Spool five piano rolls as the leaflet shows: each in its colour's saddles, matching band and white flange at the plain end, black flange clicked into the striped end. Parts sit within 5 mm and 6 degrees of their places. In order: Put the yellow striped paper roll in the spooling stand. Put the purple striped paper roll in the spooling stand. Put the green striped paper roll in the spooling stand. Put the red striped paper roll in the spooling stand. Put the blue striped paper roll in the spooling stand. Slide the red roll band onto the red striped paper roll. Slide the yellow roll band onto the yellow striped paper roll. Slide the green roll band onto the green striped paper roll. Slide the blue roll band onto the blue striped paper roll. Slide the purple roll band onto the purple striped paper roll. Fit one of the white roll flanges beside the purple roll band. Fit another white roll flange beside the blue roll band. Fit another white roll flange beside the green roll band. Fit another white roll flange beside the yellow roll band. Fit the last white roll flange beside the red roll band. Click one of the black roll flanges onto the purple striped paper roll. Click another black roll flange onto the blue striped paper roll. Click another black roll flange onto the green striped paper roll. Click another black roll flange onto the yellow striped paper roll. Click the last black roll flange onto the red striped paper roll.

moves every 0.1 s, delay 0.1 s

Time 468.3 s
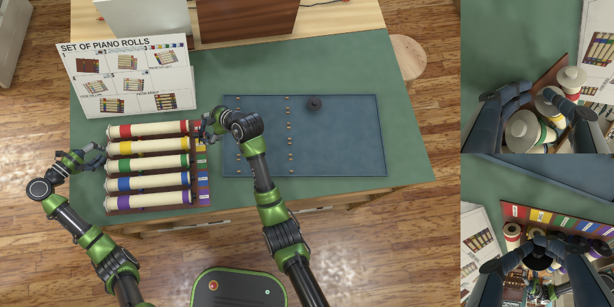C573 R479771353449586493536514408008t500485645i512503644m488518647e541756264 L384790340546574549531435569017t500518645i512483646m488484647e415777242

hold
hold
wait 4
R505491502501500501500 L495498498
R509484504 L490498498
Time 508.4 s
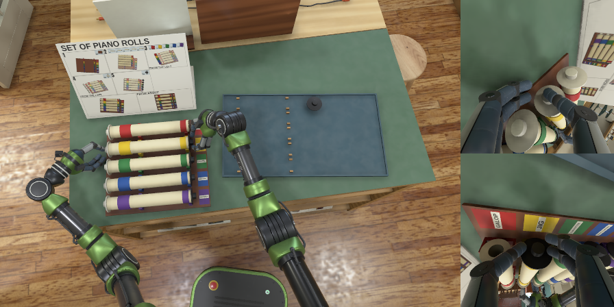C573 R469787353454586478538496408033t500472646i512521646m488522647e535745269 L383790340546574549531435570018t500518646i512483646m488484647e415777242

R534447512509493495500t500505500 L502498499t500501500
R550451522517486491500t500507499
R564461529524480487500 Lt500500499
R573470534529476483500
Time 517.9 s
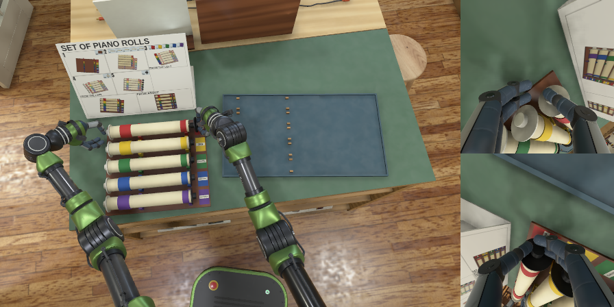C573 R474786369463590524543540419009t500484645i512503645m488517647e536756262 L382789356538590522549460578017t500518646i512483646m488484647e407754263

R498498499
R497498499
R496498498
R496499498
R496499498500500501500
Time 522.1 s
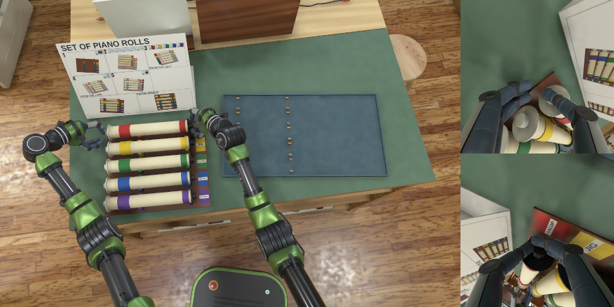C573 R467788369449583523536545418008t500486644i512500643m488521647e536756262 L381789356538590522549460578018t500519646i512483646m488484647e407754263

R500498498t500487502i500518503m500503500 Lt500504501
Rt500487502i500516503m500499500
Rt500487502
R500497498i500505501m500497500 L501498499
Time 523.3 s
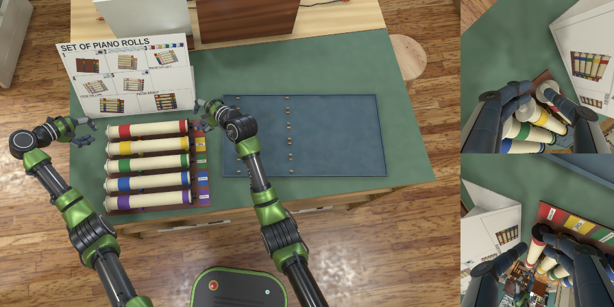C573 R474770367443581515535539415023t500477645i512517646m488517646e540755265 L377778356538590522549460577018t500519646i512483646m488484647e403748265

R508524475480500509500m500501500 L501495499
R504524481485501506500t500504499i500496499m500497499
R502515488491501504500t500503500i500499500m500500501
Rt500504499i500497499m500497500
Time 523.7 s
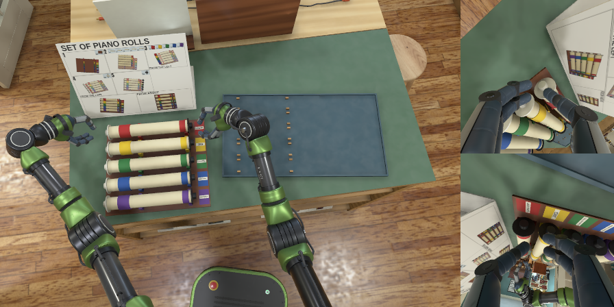C573 R477773359434575496532523408020t500480645i512517646m488516646e544757264 L377776356538590522549460577018t500518646i512483646m488484647e403748265

Rt500501501i500501501m500501501
Rm500501500
hold
Ri500501500
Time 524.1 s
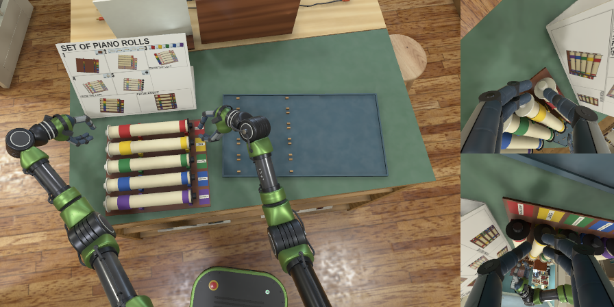C573 R477775357433574494531520407017t500483646i512516647m488516647e545758264 L377776356538590522549460577018t500518646i512483646m488484647e403748265

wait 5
L501498498
hold
hold
hold
R500507499
R499516499
R498525498
R497529498
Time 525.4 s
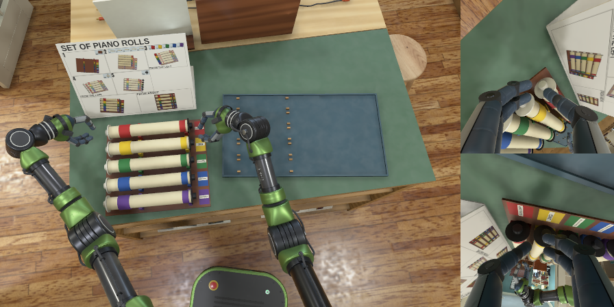C573 R477777357433574494531520407017t500483646i512517647m488517647e545758263 L377776356538590522549460577018t500518646i512483646m488484647e403748265

R497527498
R498522498
R499514498
hold
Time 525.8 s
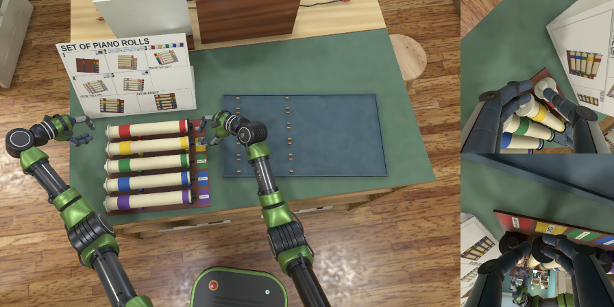C573 R476786357433574493531519407017t500483646i512517647m488517647e544760262 L377776356538590522549460577018t500518646i512483646m488484647e403748265

R501502499
hold
hold
hold
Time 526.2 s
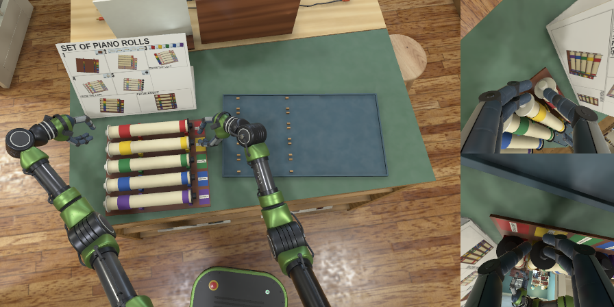C573 R475788357433574494531520407017t500483646i512517647m488517647e544760262 L377776356538590522549460577018t500518646i512483646m488484647e403748265

R500499499
R498499498
R496499498
R495498498
R494498498
R494499498
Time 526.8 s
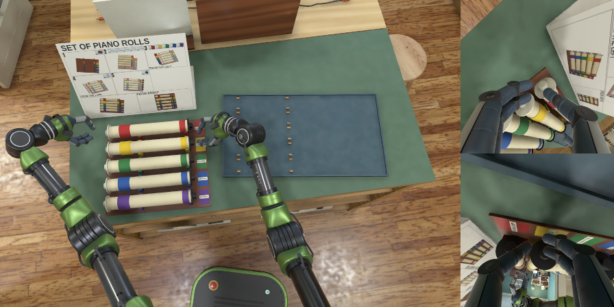C573 R474788357433574494531520407017t500483646i512517647m488517647e544760262 L377776356538590522549460577018t500518646i512483646m488484647e403748265

R494499498
R495499498
R496498498
hold
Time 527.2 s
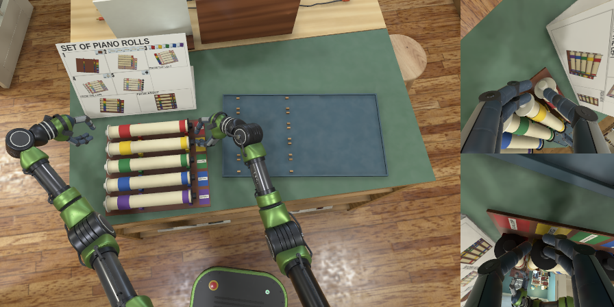C573 R472788357433574494531520407017t500483646i512517647m488517647e543759262 L377776356538590522549460577018t500518646i512483646m488484647e403748265

hold
hold
hold
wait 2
R507495499 L497492495t500507500i500492500m500492500
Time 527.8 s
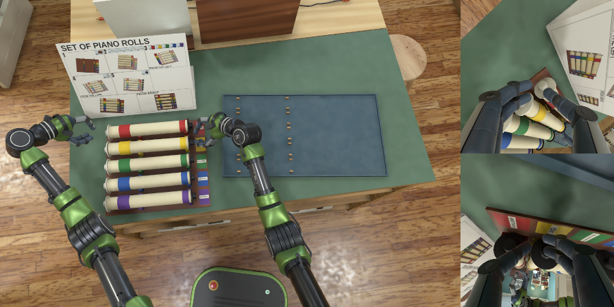C573 R471788357433574494531520407017t500483646i512517647m488517647e542759262 L377776356538590522549460577018t500518646i512483646m488484647e403748265

R514489500t500496500i500503500m500503500 L492485492t500516500i500484500m500484500
R518472500t500488500i500512500m500512500 L485473486t500516500i500483500m500483500
R519454498t500482500i500517500m500517500 L480465482i500488500
R525443493 L477462480
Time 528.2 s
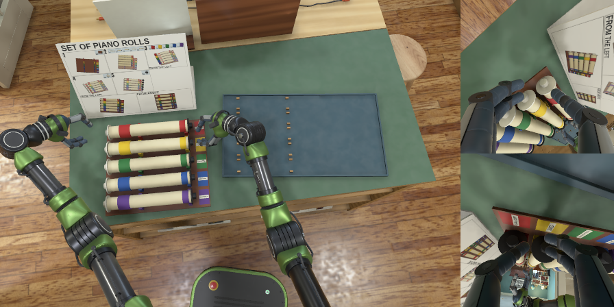C573 R475783357433574494531520407030t500476646i512522647m488523647e544760262 L374771353538590522549460577046t500532646i512469647m488470647e401746265

R531441487 L478463481
R534447484 L483470484
R533455484 L488478488
R526466487 L494487493
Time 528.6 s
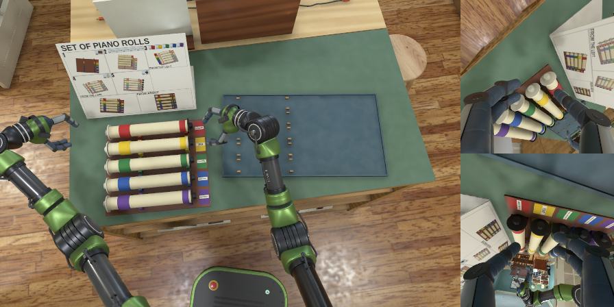C573 R484765354433574494530520407053t500464646i512534647m488534647e547760263 L367761348538590522549460577052t500535646i512466647m488466647e396742263

R519476491
R511486494
hold
hold
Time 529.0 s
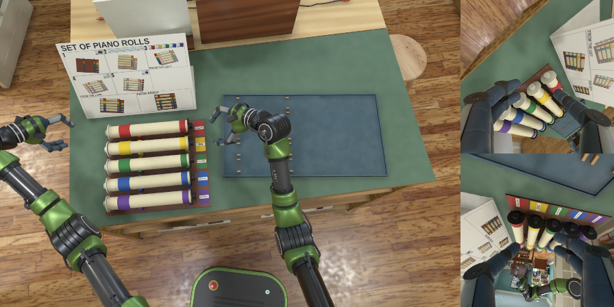C573 R490758351433574494530520407053t500464646i512534647m488534647e550760263 L365759347538590522549460577052t500535646i512466647m488466647e395740263

hold
hold
hold
hold
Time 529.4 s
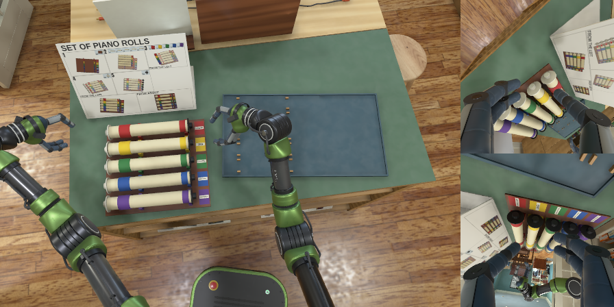C573 R490758351433574494531520407053t500464646i512534647m488534647e550760263 L365759347538590522549460577052t500535646i512466647m488466647e395740263

hold
hold
hold
hold
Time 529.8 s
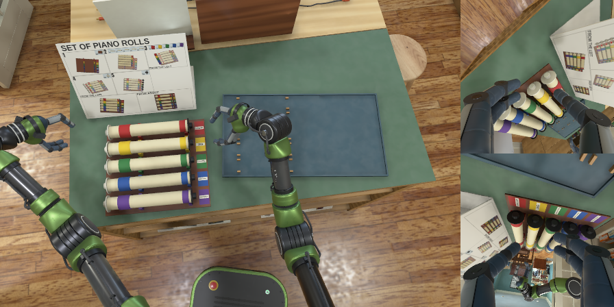C573 R490758351433574494531520407053t500464646i512534647m488534647e550760263 L365759347538590522549460577052t500535646i512466647m488466647e395740263

done
